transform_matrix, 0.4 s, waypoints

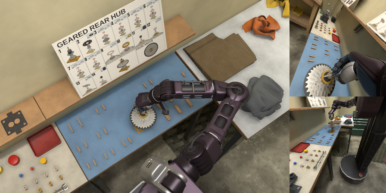R 390 -200 988, 0 0 -100, 67 74 0, 5, tips 13 30 104, 20 46 105, 5 50 105, -8 36 47, -18 35 43. Base. Camera 16 119 2256, 30 -26 -92, -67 -74 -1
matrix: -0.741 0.671 0.000 0.390 0.671 0.741 0.001 -0.200 0.001 0.001 -1.000 0.988; gripper: 0.005; thumb: 0.013 0.030 0.104; index: 0.020 0.046 0.105; middle: 0.005 0.050 0.105; ring: -0.008 0.036 0.047; little: -0.018 0.035 0.043
base: 0.000 0.000 0.000

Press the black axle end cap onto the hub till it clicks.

matrix: -0.741 0.671 -0.001 0.390 0.671 0.741 0.014 -0.200 0.010 0.010 -1.000 0.983; gripper: 0.000; thumb: 0.014 0.037 0.102; index: 0.019 0.041 0.104; middle: 0.005 0.045 0.103; little: -0.018 0.034 0.044
